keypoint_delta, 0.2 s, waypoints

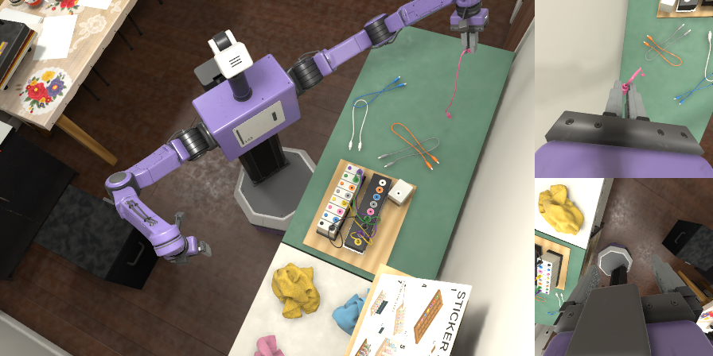R -453 1281 264, 0 100 0, -98 0 -17, 94. L 448 1205 877, 19 90 -40, -81 37 45, 12. Base. Camera 2490, -15 92 36, 99 17 0

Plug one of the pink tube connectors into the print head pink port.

R500501500501499500501499500 L500500500508495495489504505 B500500500
